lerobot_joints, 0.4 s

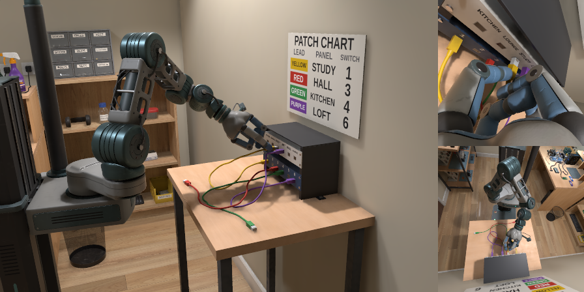R joints 51 -103 22 116 52 14 114, 608 20 982, 74 -30 -60, -12 -94 31, 7, tips 0 -10 155, -15 0 129, 0 16 160, 23 0 97. Torso joints 562. Base. Camera 233 -1149 1372, 18 94 -30, 98 -20 -4
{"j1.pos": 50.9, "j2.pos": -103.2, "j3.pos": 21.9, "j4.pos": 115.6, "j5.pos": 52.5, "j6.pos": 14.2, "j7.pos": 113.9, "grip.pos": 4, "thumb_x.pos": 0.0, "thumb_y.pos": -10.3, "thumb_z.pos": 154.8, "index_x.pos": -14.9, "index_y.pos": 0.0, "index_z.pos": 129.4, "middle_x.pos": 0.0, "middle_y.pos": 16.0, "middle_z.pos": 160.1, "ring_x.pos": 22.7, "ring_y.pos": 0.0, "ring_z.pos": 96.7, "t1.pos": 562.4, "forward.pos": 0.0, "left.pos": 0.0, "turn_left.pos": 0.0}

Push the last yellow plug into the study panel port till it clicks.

{"j1.pos": 50.5, "j2.pos": -102.2, "j3.pos": 22.4, "j4.pos": 114.7, "j5.pos": 52.2, "j6.pos": 14.1, "j7.pos": 113.3, "grip.pos": 0, "thumb_x.pos": 0.0, "thumb_y.pos": -1.4, "thumb_z.pos": 149.7, "index_x.pos": -17.8, "index_y.pos": 0.0, "index_z.pos": 126.8, "middle_x.pos": 0.0, "middle_y.pos": 0.7, "middle_z.pos": 152.5, "ring_x.pos": 23.5, "ring_y.pos": 0.0, "ring_z.pos": 98.3, "t1.pos": 562.4, "forward.pos": 0.0, "left.pos": 0.0, "turn_left.pos": 0.0}
